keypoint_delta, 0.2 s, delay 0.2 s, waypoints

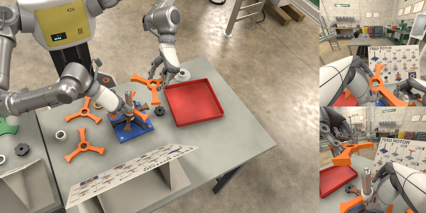R -82 838 566, 40 84 37, 68 0 -74, 35, tips 13 16 134, 16 86 136, 6 47 80, -11 43 71. L 29 729 590, -43 84 -34, -61 0 79, 25, tips 14 -20 134, 16 -75 136, 7 -48 68, -11 -46 60. Base. Camera 997, 5 83 56, 100 -6 0

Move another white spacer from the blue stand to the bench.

R511519510504499496497499502t500500500i500500500m500500499r500500500 L578542499524500464514499497t501477495i503523492m500500500r500501501 B500500500
